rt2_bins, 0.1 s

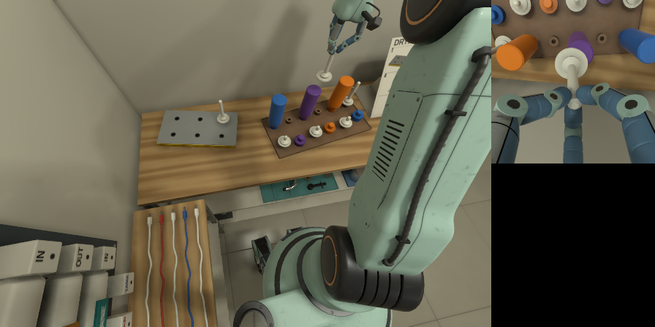R 517 -205 1126, 0 0 -100, 47 88 0, 6, tips 0 -10 145, 11 6 146, -9 5 146. Base. Head -14 64. Camera 32 194 1507, 42 -11 -90, -25 -97 0

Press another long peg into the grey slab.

0 129 147 126 128 129 126 206 128 128 128 128 128 128 128 128 128 128 128 128 128 128
